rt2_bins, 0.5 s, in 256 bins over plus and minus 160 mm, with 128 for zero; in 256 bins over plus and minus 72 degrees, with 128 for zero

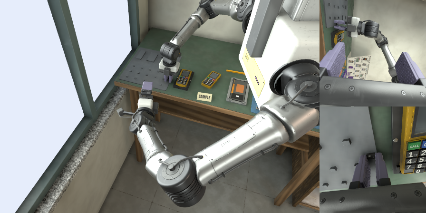R 337 -362 880, 0 0 -100, -93 36 0, 14. L 445 -81 1045, -12 -99 0, 0 0 100, 94. Base. Camera 433 661 1787, -3 -67 -74, -100 4 1

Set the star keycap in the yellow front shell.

0 124 134 150 128 128 128 228 128 128 128 128 128 128 0 128 128 128
